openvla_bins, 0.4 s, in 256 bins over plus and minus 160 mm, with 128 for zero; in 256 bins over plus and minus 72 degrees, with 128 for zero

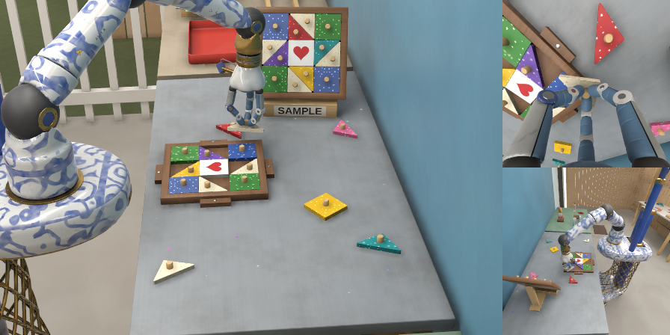R -12 -120 1919, -4 88 48, 94 -13 31, 8, tips 0 -12 146, 10 6 146, -10 6 146. Base. Camera 991, -2 -85 -53

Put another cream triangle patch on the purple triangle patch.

86 149 106 121 174 155 20 128 128 128 128 128 128 128 128 128 128 128 128
